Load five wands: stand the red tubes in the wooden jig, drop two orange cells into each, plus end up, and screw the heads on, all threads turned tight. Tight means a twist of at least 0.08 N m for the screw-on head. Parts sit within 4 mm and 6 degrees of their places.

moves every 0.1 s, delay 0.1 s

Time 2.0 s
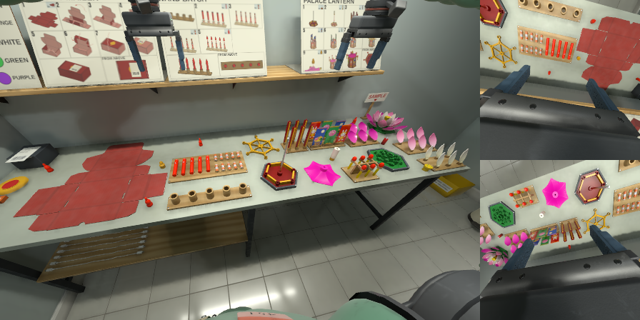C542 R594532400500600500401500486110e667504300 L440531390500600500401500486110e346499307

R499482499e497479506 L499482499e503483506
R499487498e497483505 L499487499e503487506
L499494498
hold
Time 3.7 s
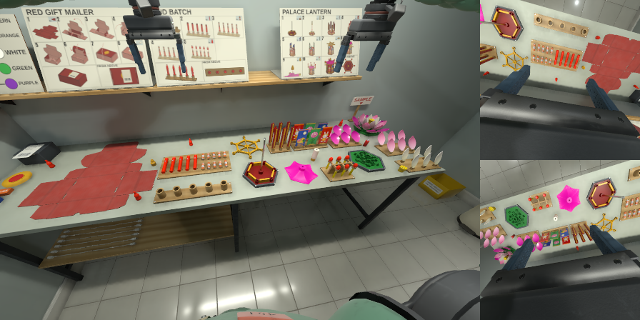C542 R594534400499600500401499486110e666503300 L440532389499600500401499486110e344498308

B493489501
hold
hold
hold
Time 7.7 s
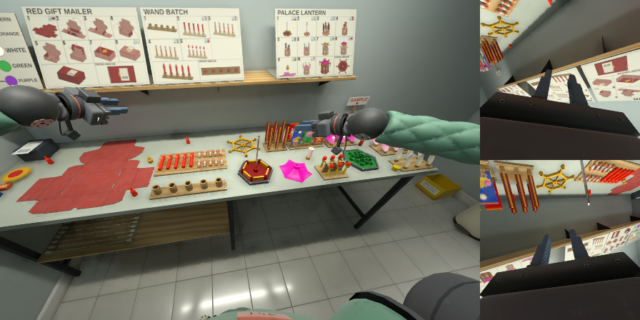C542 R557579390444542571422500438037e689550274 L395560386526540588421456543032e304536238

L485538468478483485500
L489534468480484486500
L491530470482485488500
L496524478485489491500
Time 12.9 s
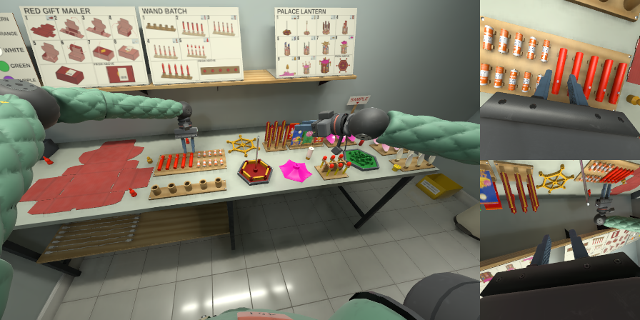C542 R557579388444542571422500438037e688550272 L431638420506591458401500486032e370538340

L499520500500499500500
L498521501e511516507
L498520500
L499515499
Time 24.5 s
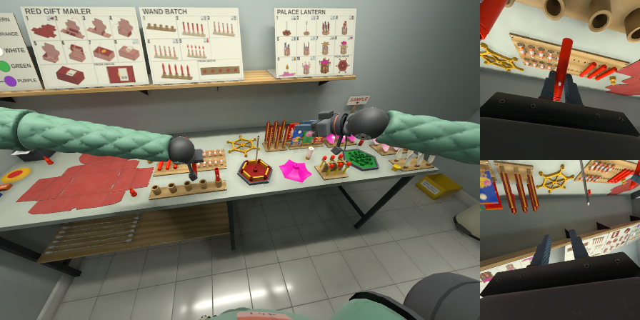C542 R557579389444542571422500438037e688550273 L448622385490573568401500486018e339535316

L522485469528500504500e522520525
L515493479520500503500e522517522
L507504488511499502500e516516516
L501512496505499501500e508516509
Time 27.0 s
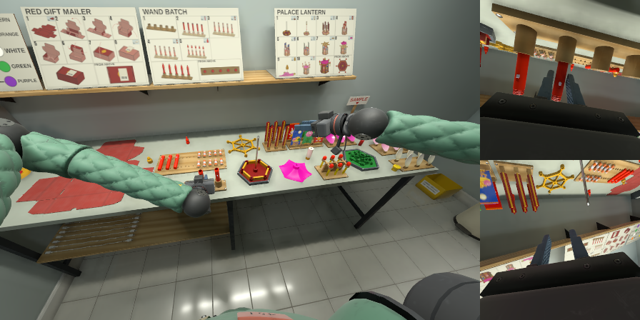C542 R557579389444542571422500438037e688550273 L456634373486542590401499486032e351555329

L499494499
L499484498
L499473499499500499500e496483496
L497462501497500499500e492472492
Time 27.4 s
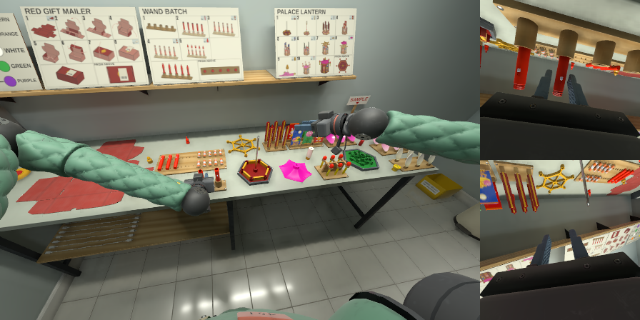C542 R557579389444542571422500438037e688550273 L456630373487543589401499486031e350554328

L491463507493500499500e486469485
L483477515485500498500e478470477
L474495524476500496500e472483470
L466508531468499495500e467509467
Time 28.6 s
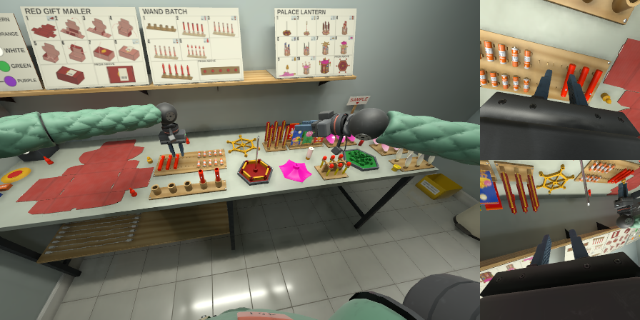C542 R557579389444542571422500438037e688551273 L420631407502599487401500486031e338551317

L476514524477500496500e539517536
L485519517486500499500
L493520511
L497517506499500501500
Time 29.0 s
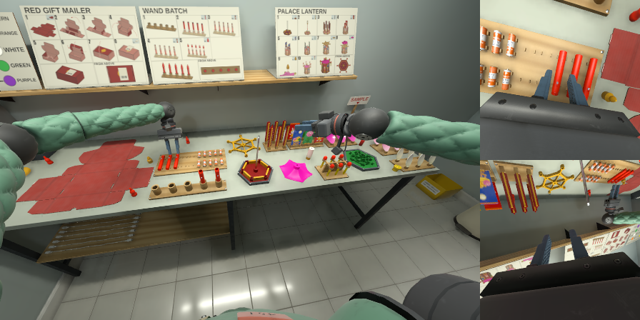C542 R557579388444542571422500438037e688551272 L412637417507590458401501485031e351558328

L498508502
R499498499 L499501500
hold
hold
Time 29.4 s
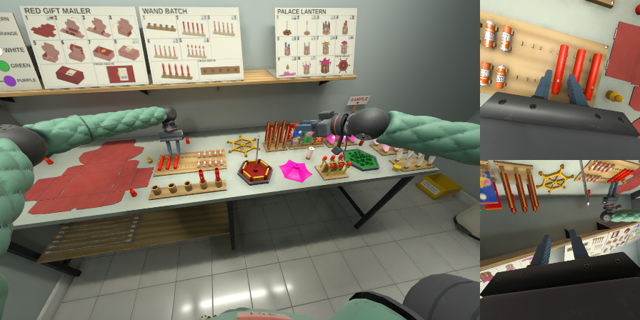C542 R557579388444542571422500438037e688551272 L411641418506590458401500485031e354561330

L499507499
L499516499
L499520498501500500500
L499519499e509511506
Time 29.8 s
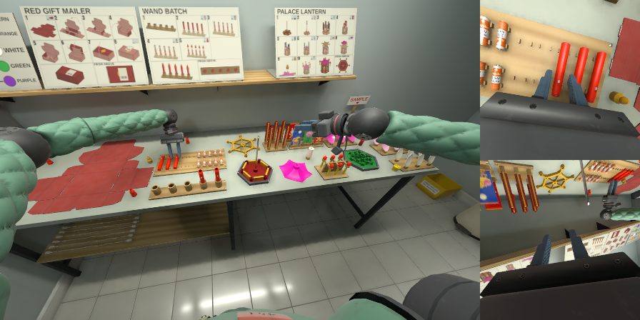C542 R557579388444542571422500438037e688551272 L411646418506590458401500486031e354562330

L499510499
L500502499500500499468
hold
hold
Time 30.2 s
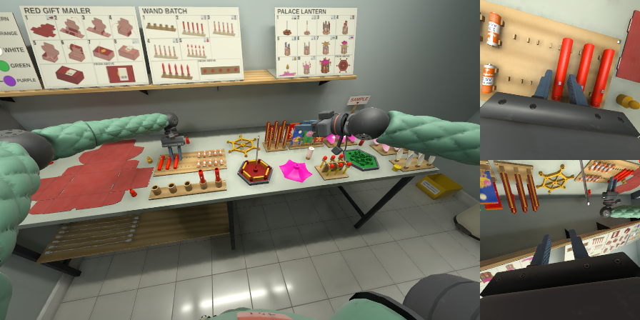C542 R557579388444542571422500438037e688551272 L411650418507591458401500485022e355564331

hold
L499498499
L499490499
L499481498501500500500
L501470496503500501500
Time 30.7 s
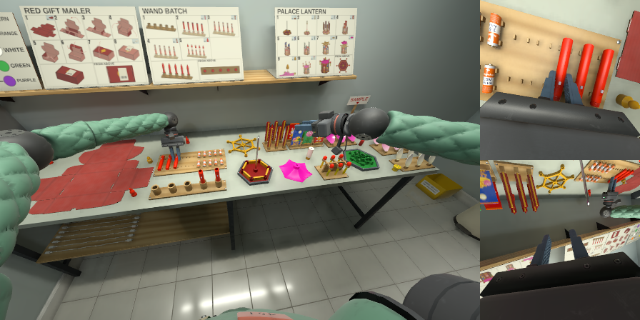C542 R557579388444542571422500438037e688551272 L411649418507591458401501486019e354564330

L503465492506500501500e492482495
L508470484514500502500
L513479475523500503500
L518485467530500505500
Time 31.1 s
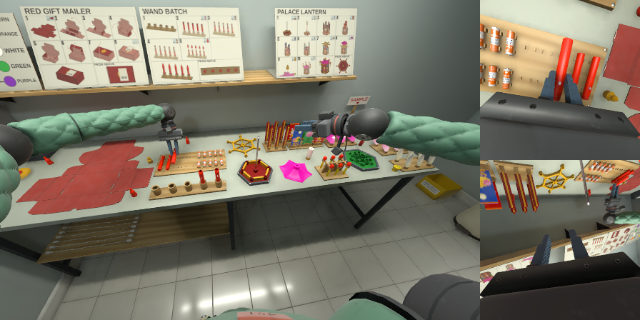C542 R557579388444542571422500438037e688551272 L413637415504595468401500486019e347556325

L521485463534500505500
L523484462536500505500e469489464
Re498497507 L522484462535500505500e478486471
L522483463535501505500e482492476
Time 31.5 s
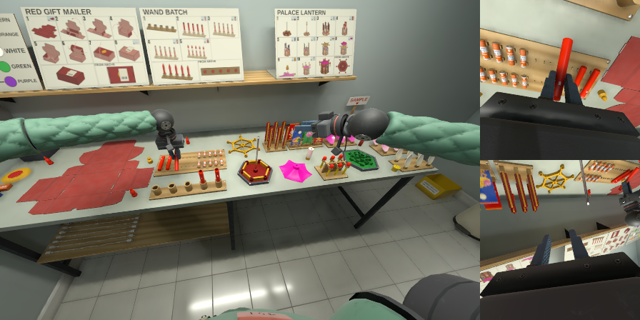C542 R557579389444542571422500438037e688551273 L421631401497599517401499485019e331551308

L522483463534501505500e488506483
L522480463534500505500e491515489
L520481463534500505500e497520497
Re498496506 L520481462534500505500e502524503
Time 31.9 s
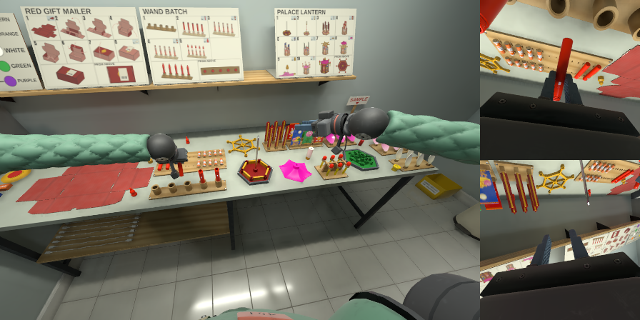C542 R557578389444542571422500438037e688550273 L431623385491578562401500486019e325550300

L517485469528500504500e506522509
L513493476521500504500
L506502488512500503500
L501512495
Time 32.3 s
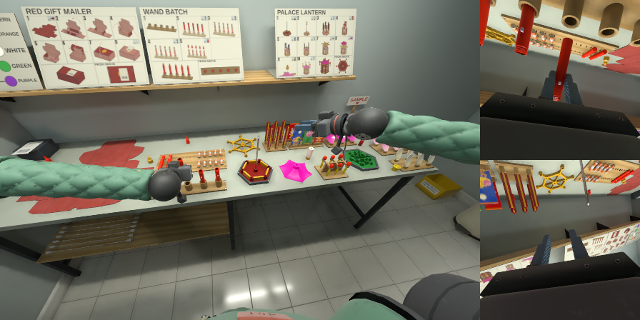C542 R557579389444542571422500438037e688550274 L439617372488546588401500486019e326558302

L499512498502499500500
L498505499
L499501499500500500500
hold
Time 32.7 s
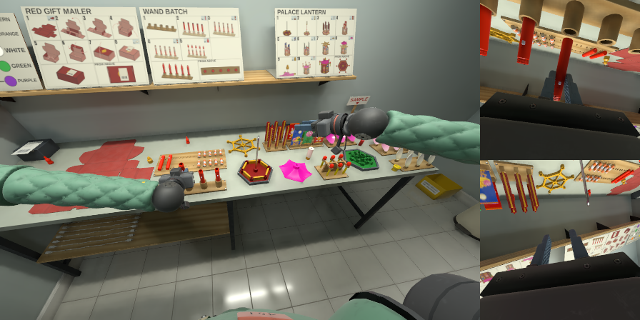C542 R557579389444542571422500438037e688550273 L439621370487542590401500486019e327563302

hold
L499502500
L499506500499500501500
L499510499e504502505
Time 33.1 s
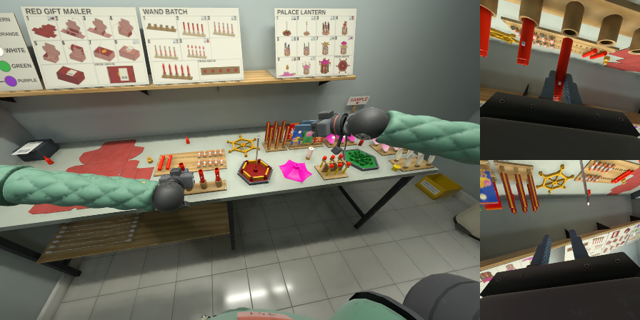C542 R557579389444542571422500438037e688550274 L439621371487542590401500486019e327563303

L499512499
L499516499
L499521499
L499519498e504512503
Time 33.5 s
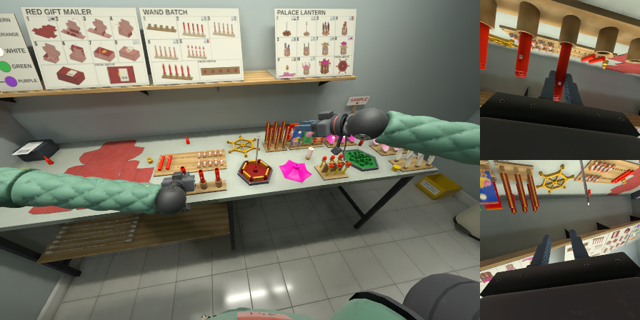C542 R557579389444542571422500438037e688550274 L439628371487543589401499486019e328566304

L499514499e505508504
L500508499e504504504
hold
hold
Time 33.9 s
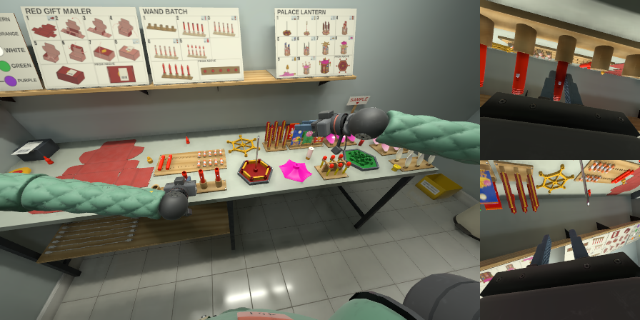C542 R557579389444542571422500438037e688550273 L439634371487542590401499486019e329569304

hold
L499500499499500499513
hold
hold
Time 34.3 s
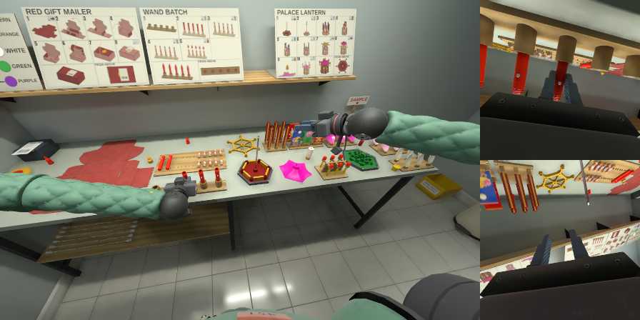C542 R557579389444542571422500438037e688550274 L439634371487542590401499486019e329570304

hold
hold
L500492498
L499482499
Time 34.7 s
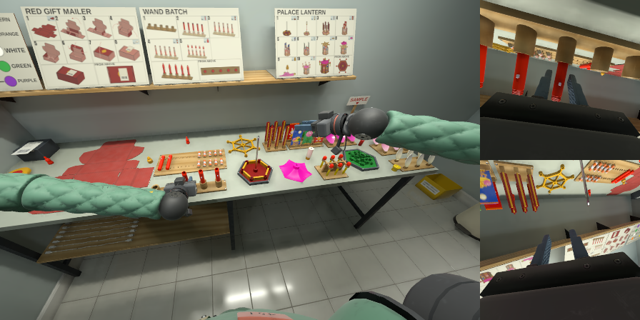C542 R557579389444542571422500438037e688550273 L439634371487543589401499486032e329570304

L498470500499500500500e497481499
L497461502498500500500e495475497
L492466509492500499500e492472492
L484482517483500498500e490470488
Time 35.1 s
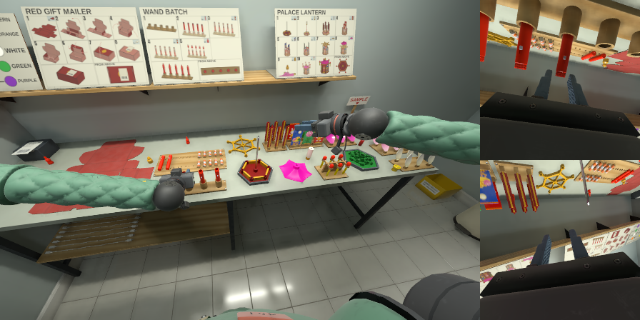C542 R557579389444542571422500438037e688550273 L438621371487545588401499486032e327563303

Re499497505 L477497525475500496500e491470488
L473509529470500495500e495473491
L472513531467500494500e500485498
L471514531466499494500
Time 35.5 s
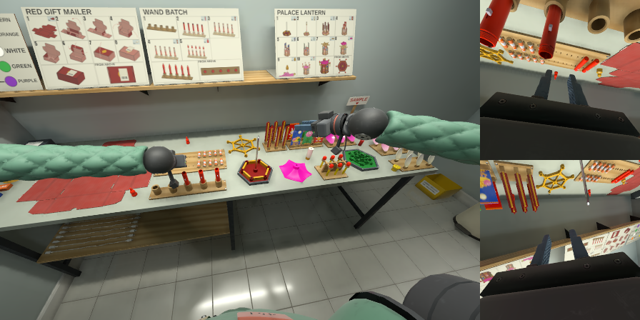C542 R557579389444542571422500438037e688550274 L429622383490575565401499486032e323550298

L470513531465499494500
L470512531464500494500
L469512532462500493500
L468511533462499493500
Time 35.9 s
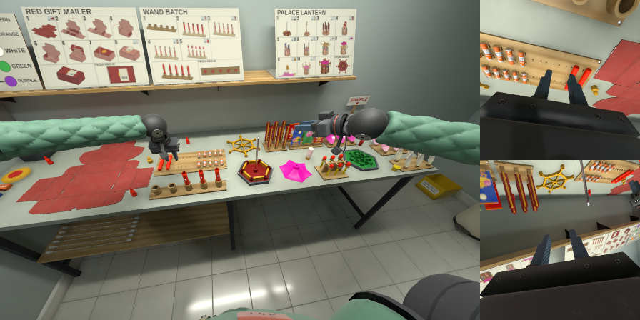C542 R557579389444542571422500438037e688551273 L416628398497598518401499486032e326547302

L470509531464500494500e537510545
L472509529467500495500e544514550
L479513525474500496500e541519543
L486518518484500498500e534520532
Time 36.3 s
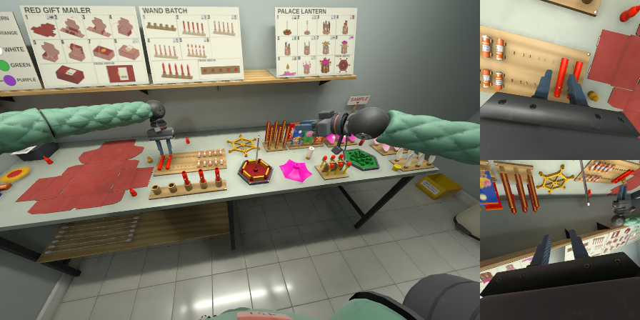C542 R557579389444542571422500438037e688551273 L404633411505594467401501485032e340550318

L491521512493500500500e526519524
L495518508e519515517
L498510503
hold
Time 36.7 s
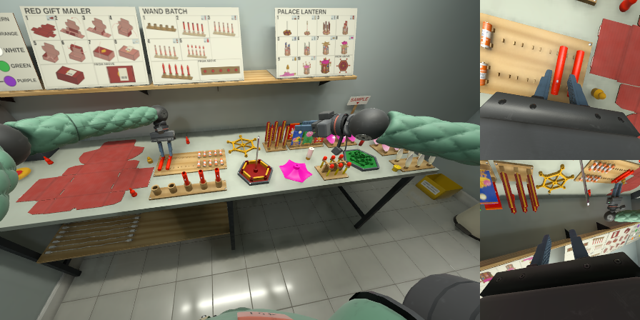C542 R557579388444542571422500438037e688551272 L401641416507590457401500485032e349557326

L500500499
hold
hold
L499500499
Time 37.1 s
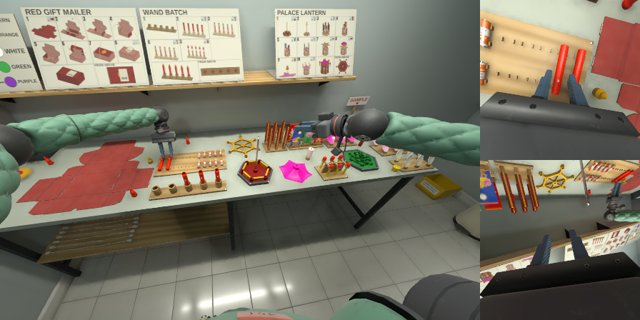C542 R557580388444542571422500438037e688551272 L401642417506591458401500486032e349558327

L499507499
L499515498
L499520498
L499518499
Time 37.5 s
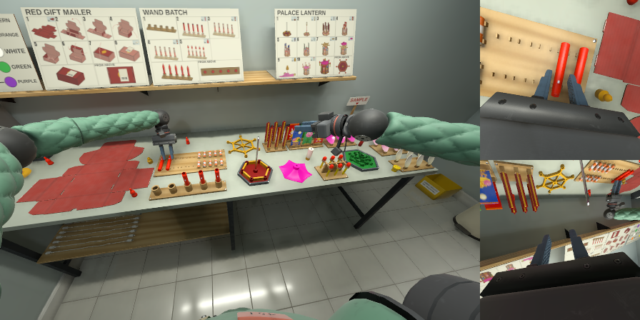C542 R557580388444542571422500438037e688551272 L401647417506591458401500486032e350560327

L500511499
L499503499500500500468
hold
L499499498
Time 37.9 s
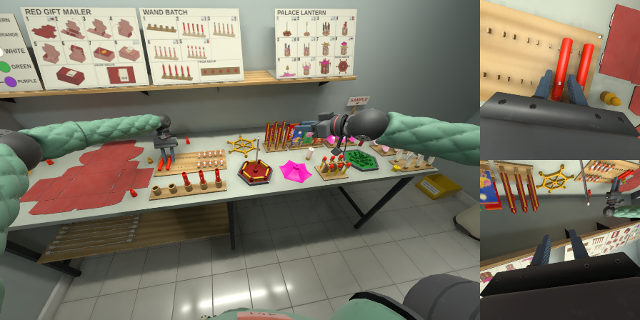C542 R557580388444542571422500438037e688551272 L401651417506590458401500486032e351563328

hold
hold
hold
L499499499
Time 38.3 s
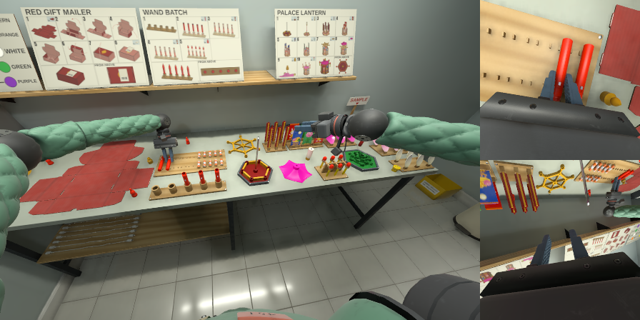C542 R557580388444542571422500438037e688551272 L401651417506590458401500486019e351563328

hold
L499498499
L499491499
L500481499501499500500e502492502
L501470496503500500500e498485500
L502464492506500500500
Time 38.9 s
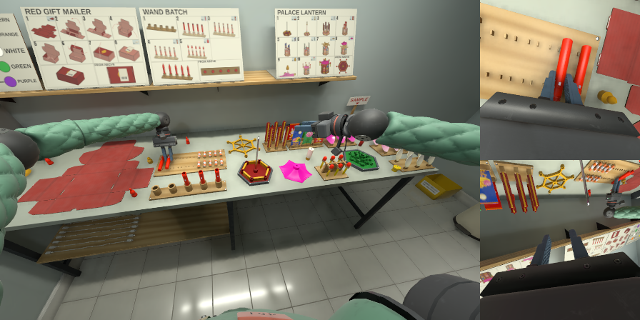C542 R557579388444542571422500438037e688551272 L401647416506591458401500485019e350560327

L506469484514500502500
L509480475522500504500
L512484467529500504500
L514486463533500504500e462487454
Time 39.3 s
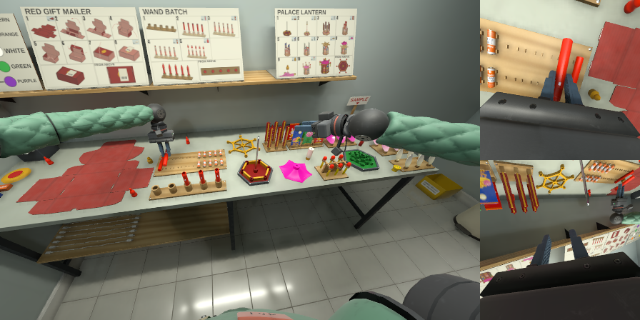C542 R557579388444542571422500438037e688551272 L404636410503597477401499485019e339552317

L516485462535500505500e465489453
L517484462535500505500e473489459
L516484461535500505500e476497462
L515483464532501505500e481506469
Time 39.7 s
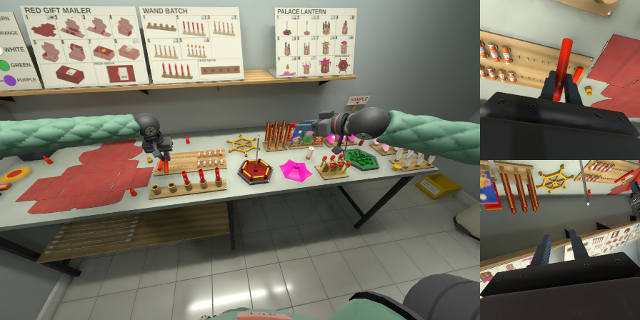C542 R557578389444542571422500438037e689551273 L410628395495596527401499485019e323544297

L515483463533501505500e484513473
L514484464532501505500
L514480464532500505500
L513484466530500504500
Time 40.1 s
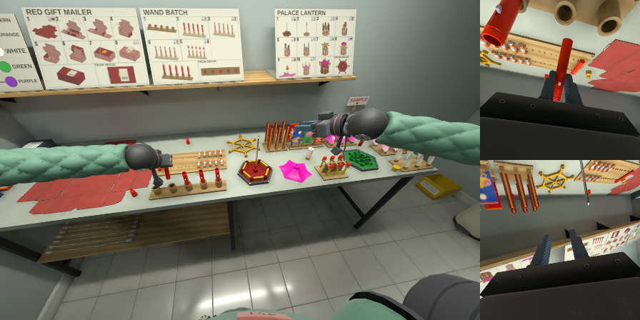C542 R557579389444542571422500438037e688551273 L417622380490572568401500486019e315550284

L510489473524500504500e499522497
L506498483516500503500e502516503
L503508491e504513506
L500513497e503510505
